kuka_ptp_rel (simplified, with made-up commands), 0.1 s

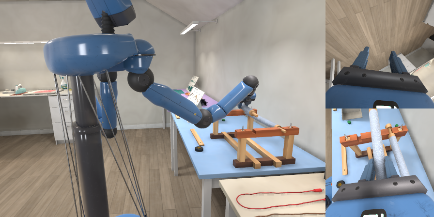R joints 16 49 78 40 -99 122, 742 -252 1087, 49 52 -69, 81 -56 15, 31. L joints 104 0 142 0 -110 -69, -8 583 969, -12 51 -85, -54 69 49, 60. Torso joints 630. Base. Camera -333 -1016 1371, 53 82 -23, 83 -55 -3

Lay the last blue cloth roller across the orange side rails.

R: PTP_REL {A1 1.29, A2 -3.46, A3 5.48, A4 0.75, A5 -1.11, A6 -2.23}
R: GRIP(0.3)
L: PTP_REL {A1 -0.01, A2 0.03, A3 -0.07, A4 -0.01, A5 0.02, A6 0.00}
